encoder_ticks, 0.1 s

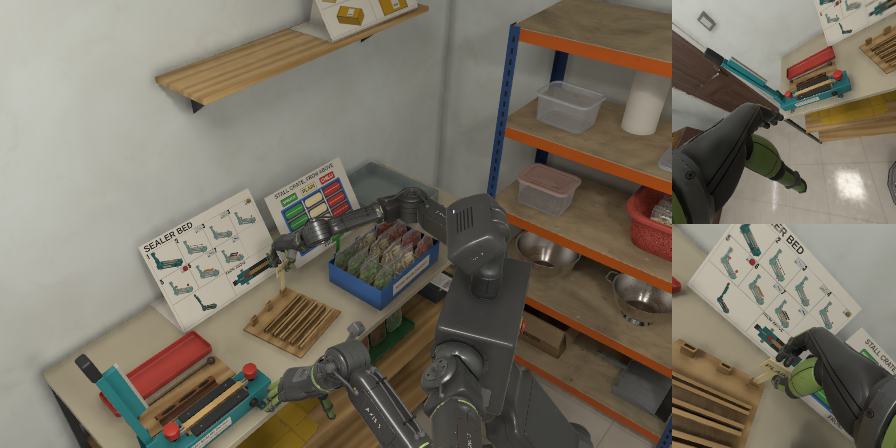R joints 85 40 -90 84 44 -63 68, 657 -225 143, 17 -3 -98, 96 -20 17, 21, tips 15 29 125, 24 65 126, 6 65 125, -10 40 67, -22 39 60. L joints 50 112 -15 131 106 -76 33, 309 360 344, 0 0 -100, -100 0 0, 96, tips 15 12 123, 21 -106 124, 4 -106 125, -13 -107 122, -28 -104 102. Torso joints 397. Base. Camera -59 1019 1361, 31 -74 -60, -93 -37 -4
3020,2498,1025,3005,2550,1328,2823,21,15,29,125,24,65,126,6,65,125,-10,40,67,-22,39,60,2619,3326,1880,3536,3260,1188,2427,96,15,12,123,21,-106,124,4,-106,125,-13,-107,122,-28,-104,102,397,0,0,2048

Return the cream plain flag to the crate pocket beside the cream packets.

3020,2498,1025,3004,2550,1328,2822,18,15,32,125,24,62,126,6,62,126,-10,40,67,-21,40,60,2618,3325,1881,3536,3259,1188,2427,96,15,12,123,21,-106,124,4,-106,125,-13,-107,122,-28,-104,102,397,0,0,2048
